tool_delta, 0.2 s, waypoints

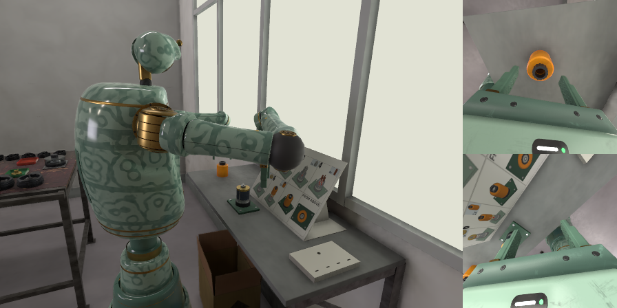R 122 353 908, 1 100 0, -22 0 -98, 80. L -47 438 1456, 0 100 -1, 100 0 8, 82. Base. Camera 1404, 0 28 96, 100 -1 0

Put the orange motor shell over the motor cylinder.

R527538504499500500500 L500500500 B500500500
